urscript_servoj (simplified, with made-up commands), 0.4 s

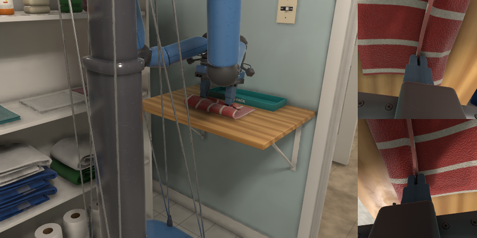R joints -25 5 98 3 -110 -61, 403 -50 50, -12 0 -99, 99 -5 -12, 3. L joints -20 4 99 2 -110 -72, 414 87 51, -12 1 -99, -99 5 12, 2. Torso joints 730. Base. Camera -678 -745 447, 70 62 -35, 67 -74 1
right: servoj([-0.4433, 0.0886, 1.7133, 0.0562, -1.9113, -1.0594])
right: rq_move(248)
left: servoj([-0.3472, 0.0774, 1.7297, 0.0372, -1.9197, -1.2644])
left: rq_move(248)
set_torso([0.730])
set_base([0.000, 0.000, 0.0000])

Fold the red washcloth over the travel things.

right: servoj([-0.4286, 0.1079, 1.6734, 0.0592, -1.8947, -1.0740])
right: rq_move(220)
left: servoj([-0.3395, 0.1017, 1.6831, 0.0375, -1.8996, -1.2713])
left: rq_move(221)
set_base([0.000, 0.000, -0.0001])
